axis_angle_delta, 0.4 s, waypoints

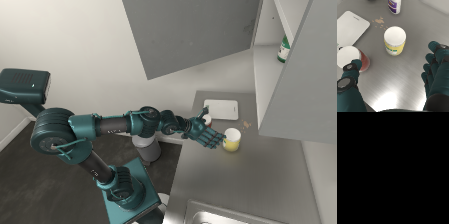R 511 -80 215, 73 -12 -68, -15 -99 2, 119, tips 0 -69 145, 35 68 147, 12 68 147, -12 68 147, -35 68 147. Camera 212 -442 875, 22 65 -73, 86 -48 -17

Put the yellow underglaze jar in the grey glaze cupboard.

position: 3.7 -1.8 -4.1; rotation: -0.04 -0.98 -0.20 8.5; gripper: 11.3; thumb: 0.0 0.2 0.0; index: 0.0 -0.3 0.0; middle: 0.0 -0.3 0.0; ring: 0.0 -0.3 0.0; little: 0.0 -0.3 0.0
